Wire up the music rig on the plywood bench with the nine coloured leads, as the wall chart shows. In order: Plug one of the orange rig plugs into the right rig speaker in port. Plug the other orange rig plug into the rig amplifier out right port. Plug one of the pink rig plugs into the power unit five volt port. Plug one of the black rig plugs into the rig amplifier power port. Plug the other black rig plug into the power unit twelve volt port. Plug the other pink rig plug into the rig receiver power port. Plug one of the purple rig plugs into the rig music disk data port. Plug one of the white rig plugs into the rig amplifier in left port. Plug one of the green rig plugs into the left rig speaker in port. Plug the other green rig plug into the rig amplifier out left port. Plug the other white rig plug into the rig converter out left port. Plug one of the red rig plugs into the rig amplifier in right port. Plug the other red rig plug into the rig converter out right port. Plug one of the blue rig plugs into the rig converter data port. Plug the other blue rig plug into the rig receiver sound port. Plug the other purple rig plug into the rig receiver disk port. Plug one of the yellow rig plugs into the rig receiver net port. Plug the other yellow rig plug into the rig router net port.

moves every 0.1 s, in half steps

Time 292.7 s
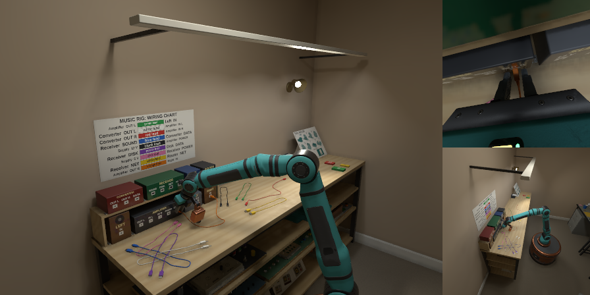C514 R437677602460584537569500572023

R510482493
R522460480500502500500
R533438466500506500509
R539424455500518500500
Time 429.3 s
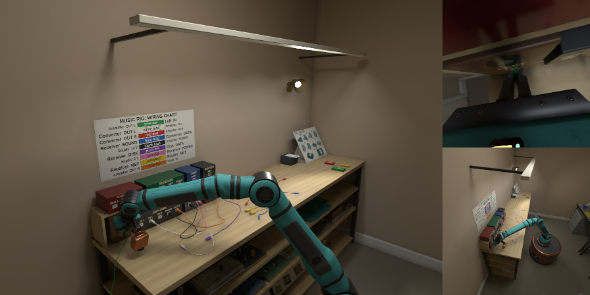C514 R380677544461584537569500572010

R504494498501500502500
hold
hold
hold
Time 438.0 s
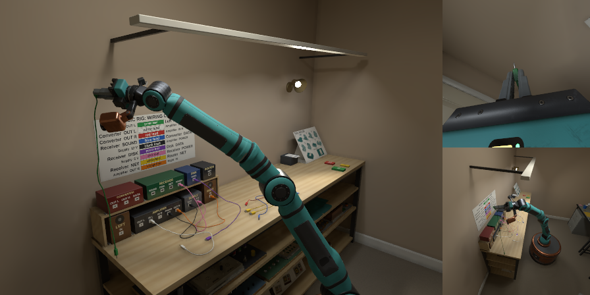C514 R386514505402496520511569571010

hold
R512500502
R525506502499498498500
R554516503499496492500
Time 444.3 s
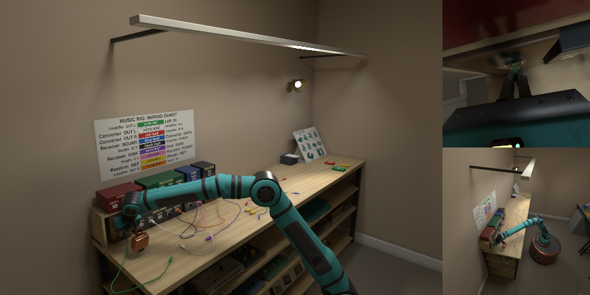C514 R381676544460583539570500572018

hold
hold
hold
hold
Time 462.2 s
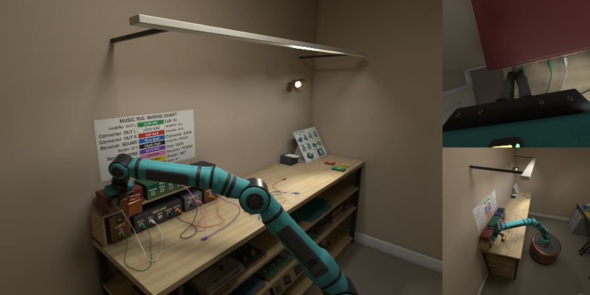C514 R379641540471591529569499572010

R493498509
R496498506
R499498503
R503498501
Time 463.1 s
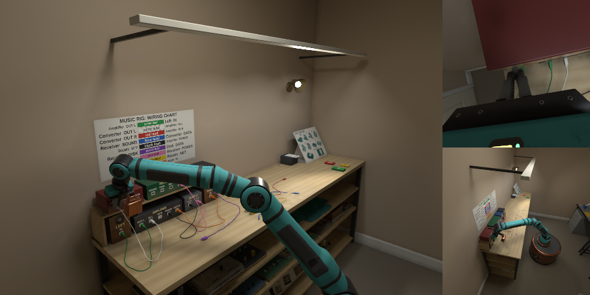C514 R379641540469590530569500572010

R504498500
hold
hold
hold
R504498500500502500513
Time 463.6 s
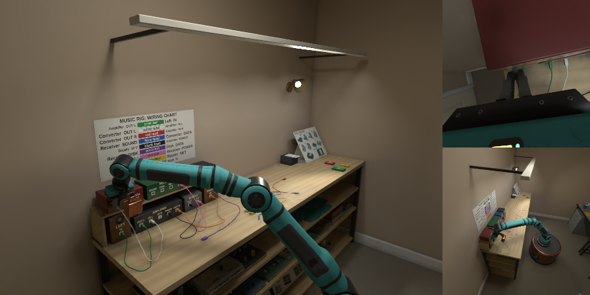C514 R379641540469590530569500572010

hold
hold
hold
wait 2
R506490498
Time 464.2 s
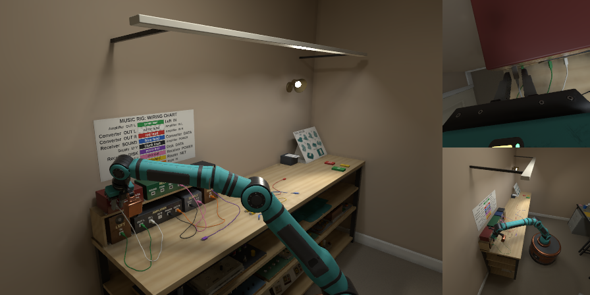C514 R379641540469590530570500572023

R509482496
R519460489
R531440487500504500508
R553428492500518500500
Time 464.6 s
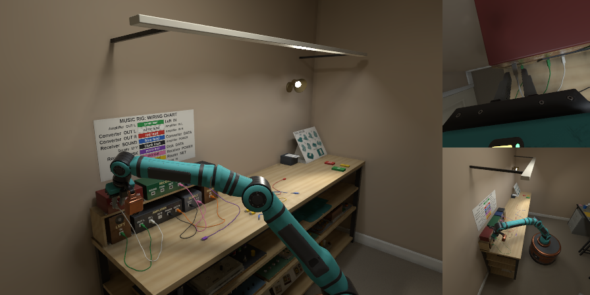C514 R381637539469590530570500571023

R576426509500538500500
R605438536497562499500
R627452557495584498500
R645466573489600496500
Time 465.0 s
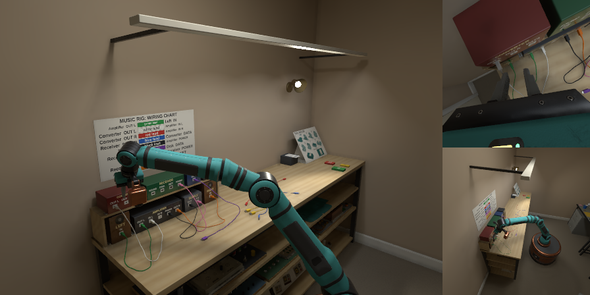C514 R396627542480591537588500548031

R653472578485608496500
R655478577479612496500
R653482578478612499500
R651488579477612501500
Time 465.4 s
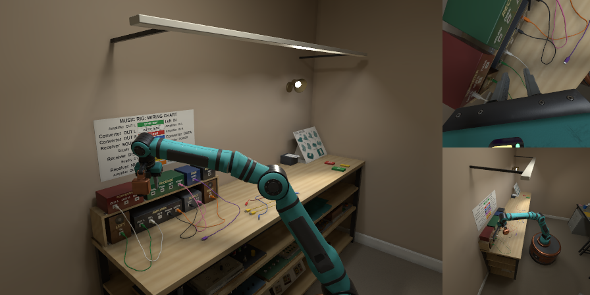C514 R420623555503595532599501488031

R648494580480612504500
R646502581483614507500
R642508583488614507500
R639514584493612505500
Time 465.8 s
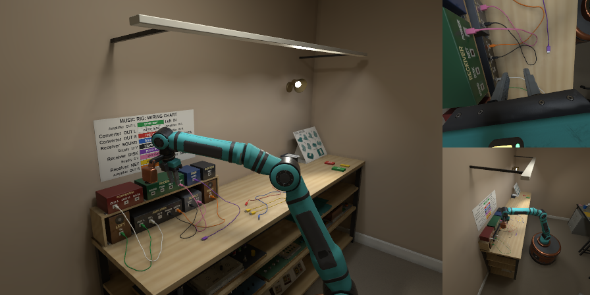C514 R444623568515598516572500430031

R637518585497612503500
R635522586498612501500
R635526586500612500500
R633530586500610496500
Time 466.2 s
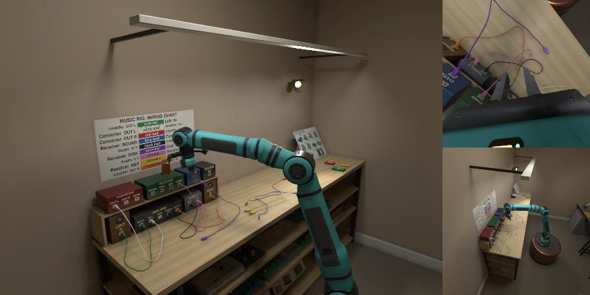C514 R466627582520598502515499401031

R633536586501610493500
R631540587498610490500
R629544588496612486500
R628548589491612484500
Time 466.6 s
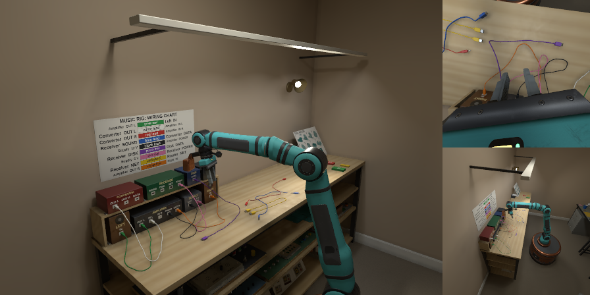C514 R488634596521597488453499412031

R623554589488610483500
R619560590482610484500
R618566591478610485500
R612574593474610490500
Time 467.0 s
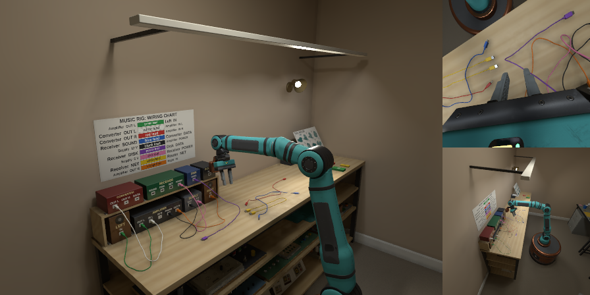C514 R508644610515593466409499458031

R608580595475610493500
R604588595477608497500
R597594593482602499500
R580596581489586500500
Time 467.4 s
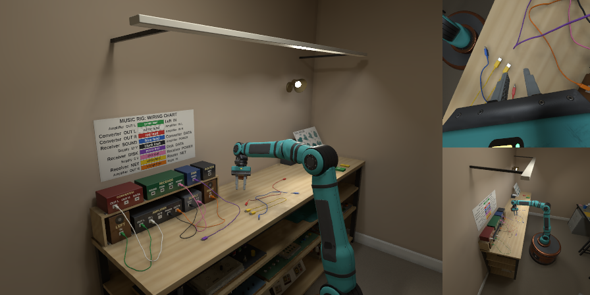C514 R523656624494587451401500512031

R559592566496568500500
R534580544500544500500
R516564526
R504542514
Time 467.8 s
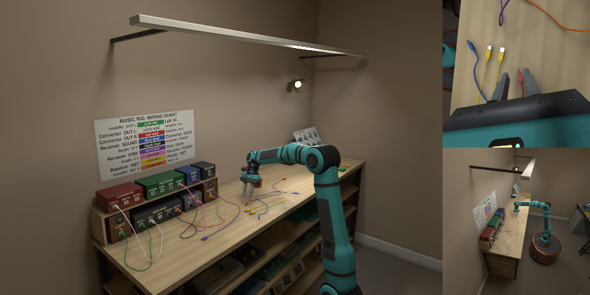C514 R533671635475585454412501548031

R500524504502502499500
R500510500
hold
hold
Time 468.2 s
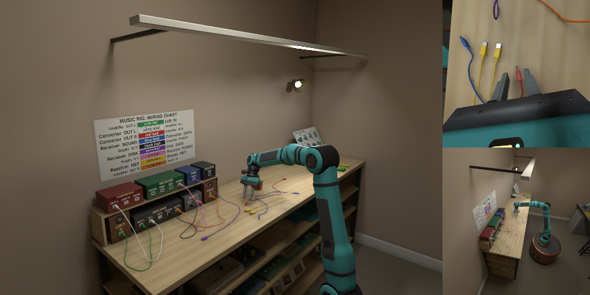C514 R533676636474585455413501550031

R499498498
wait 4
R498498496
R498498494
hold
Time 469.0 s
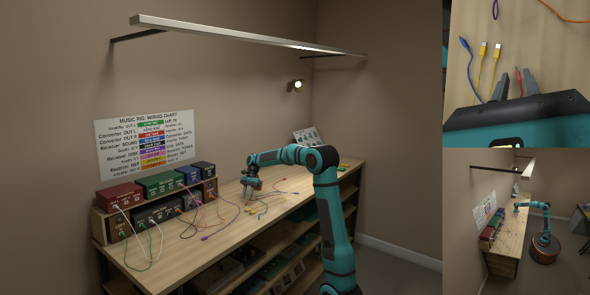C514 R533676636475585455413501550031

hold
hold
R501498497502500499496
R501498497506498498500
R502498499515496494500
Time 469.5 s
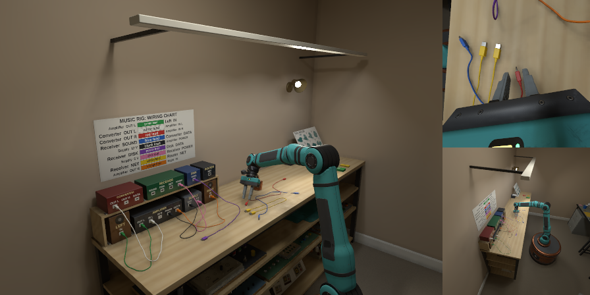C514 R533676636475586455413500550027

R502500499522494491500
R503506501529492486500
R501514502530492485500
R501522502525494487500
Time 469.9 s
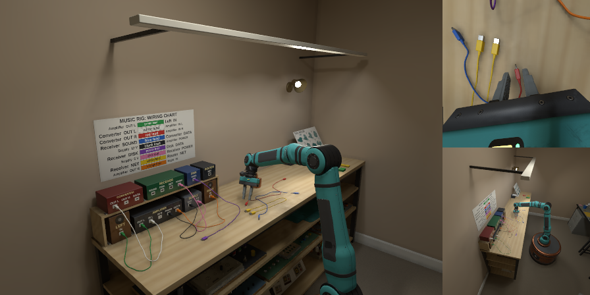C514 R533678636483593467411500546027

R500530500518496492500
R502528499
R501524497504498498473
R501516497
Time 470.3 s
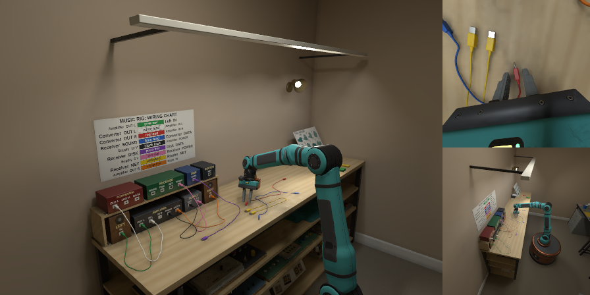C514 R533683637487596474410500544024

hold
R499504498
hold
hold
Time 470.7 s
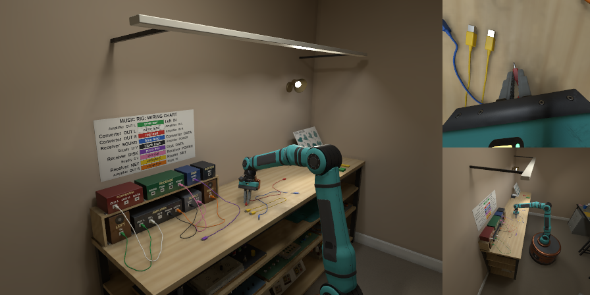C514 R533683637487595473410500544010

R499498498
R499492498
R499474503
R501452508502500499500
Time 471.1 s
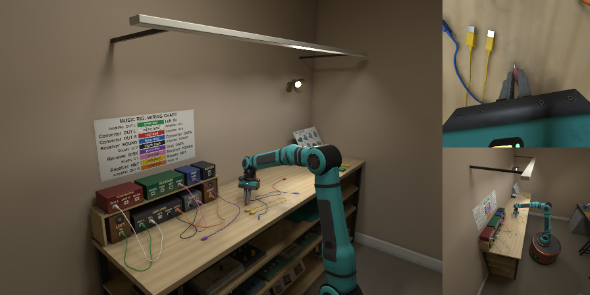C514 R533682637487596474410500544010

R504426524506500498500
R506408543509498496500
R507392562515490496500
R508382575520478496500
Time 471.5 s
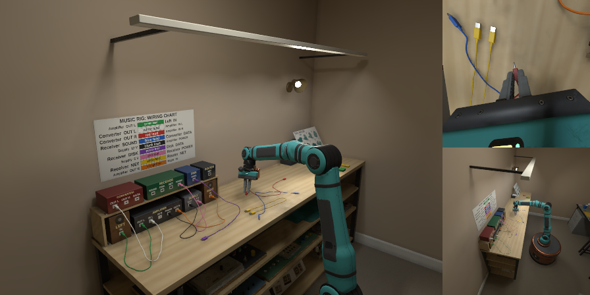C514 R534669643489597478410500543010

R510374583524456496500
R509370587527436497500
R510368589530412498500
R508368590530396500500
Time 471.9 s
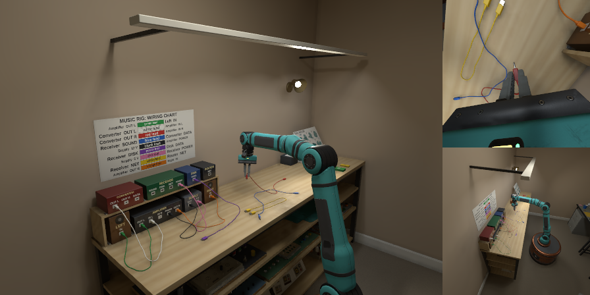C514 R535646660497600491400497504010

R507368588533386501500
R507366586533382501500
R508362575534380498500
R510360563535380496500
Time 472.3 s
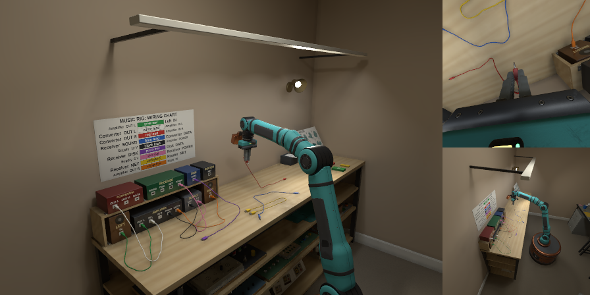C514 R537624674497600508419502441010

R510354544544380492500
R514348527554382490500
R514340512564384486500
R517336504572390480500
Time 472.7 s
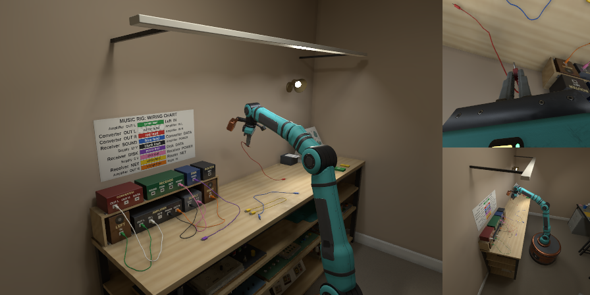C514 R539600679490594534474530408010

R516336502578396469500
R517334499582404458500
R516332497584412448500
R518330497587420439500
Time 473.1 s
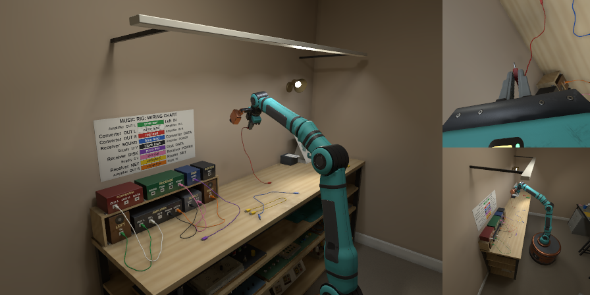C514 R542573679483574565533566433010

R519330494584430433500
R518330492582440432500
R519330489570454439500
R519334488557468449500
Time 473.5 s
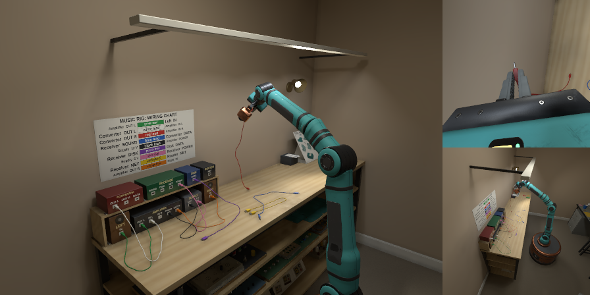C514 R545545678480548586574565481010

R520338487540480466500
R520348487525490478500
R519368488
R515394489
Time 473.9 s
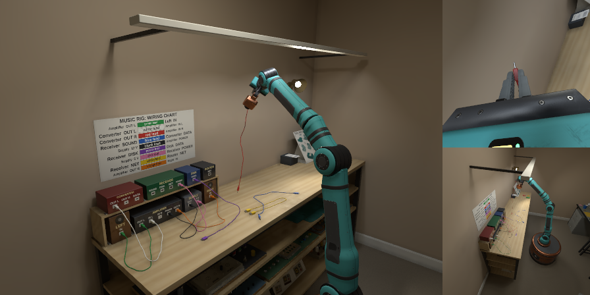C514 R548522677480538590583556495010

R509428492
R506456493503502501500
R504476494
hold
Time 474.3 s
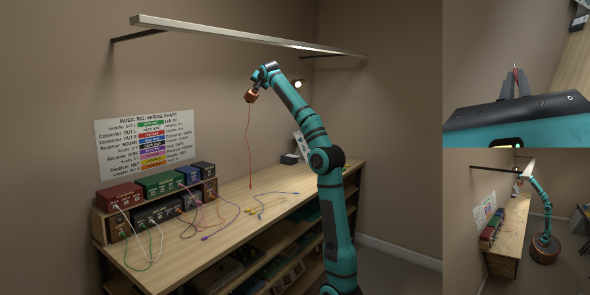C514 R548514676480537591583556495010

hold
hold
hold
hold
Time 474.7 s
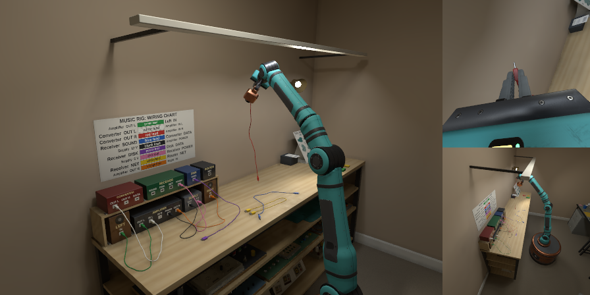C514 R548514676481537591583556495010

hold
hold
hold
hold
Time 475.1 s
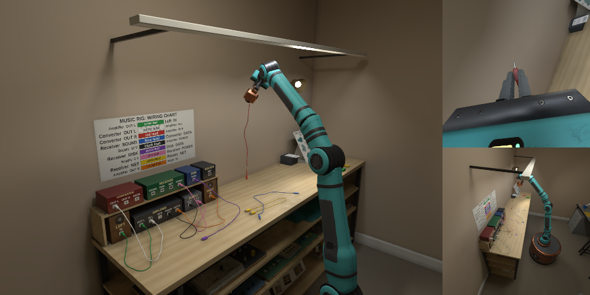C514 R548514676481537591583556495010

hold
hold
hold
hold
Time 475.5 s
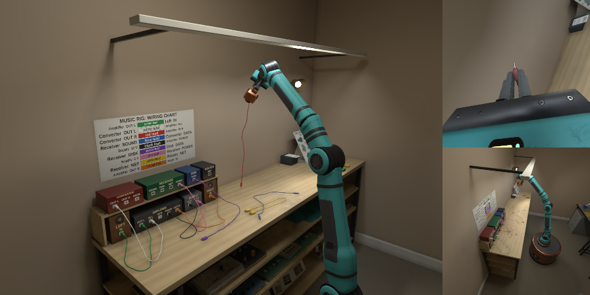C514 R548514676481537591583556495010

hold
hold
hold
hold
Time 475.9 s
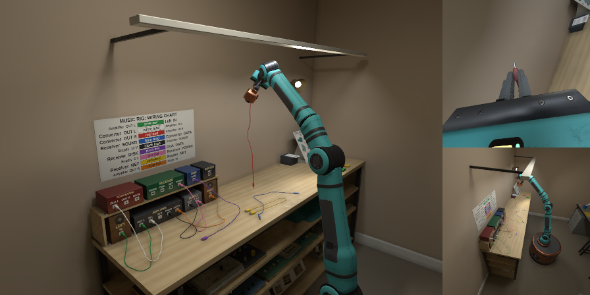C514 R548514676481537591583556495010

hold
hold
hold
hold
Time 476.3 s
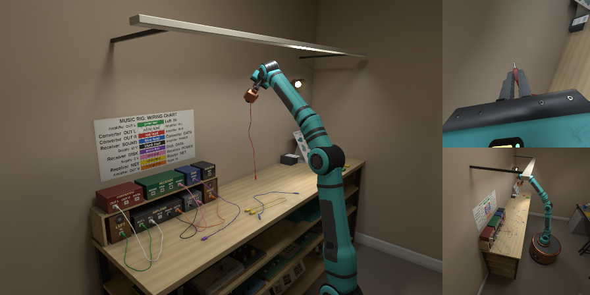C514 R548514676481537591583556495010

hold
hold
hold
hold
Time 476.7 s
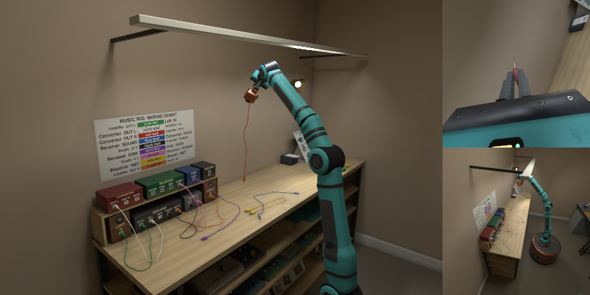C514 R548514676481537591583556495010

hold
hold
hold
hold
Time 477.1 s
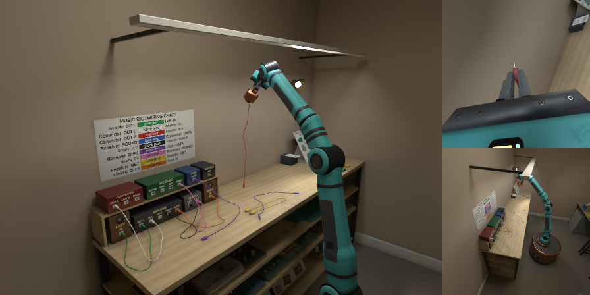C514 R548514676481537591583556495010

hold
hold
hold
hold
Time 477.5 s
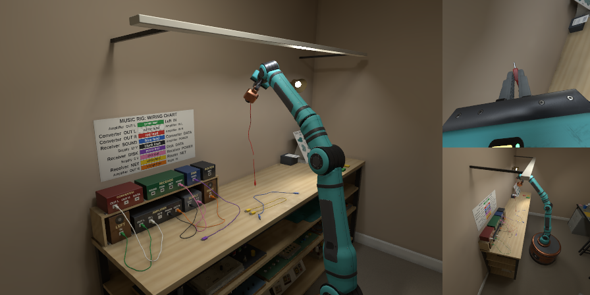C514 R548514676481537591583556495010

hold
hold
hold
hold
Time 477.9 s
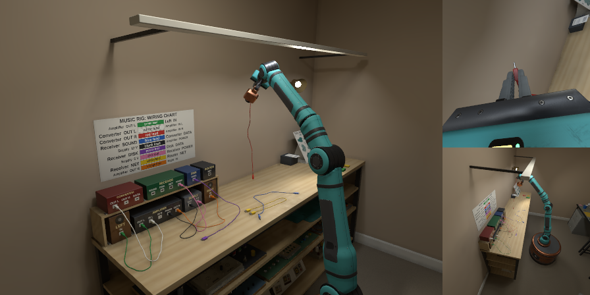C514 R548514676481537591583556495010

hold
hold
hold
hold
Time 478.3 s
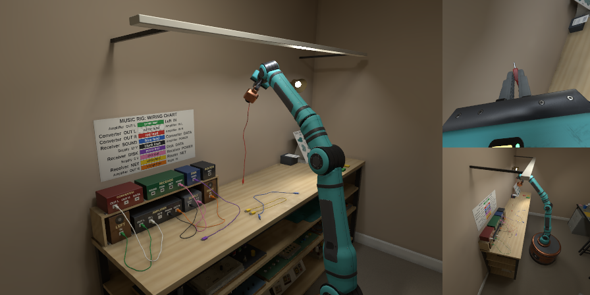C514 R548514676481537591583556495010

R501496493
R499496483503500501500
R495498469504498505500
R488498438501494508500
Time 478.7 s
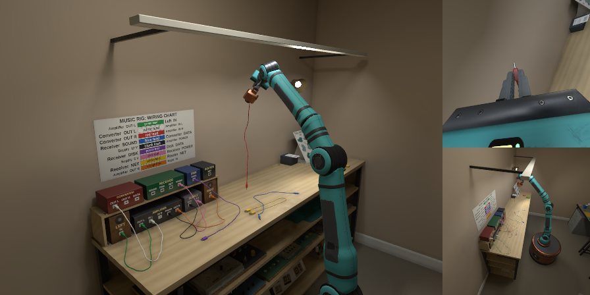C514 R548514675480536591582557495010

R482500403498490512500
R475500365495484513500
R471502341492480512500
R467504327489474509500
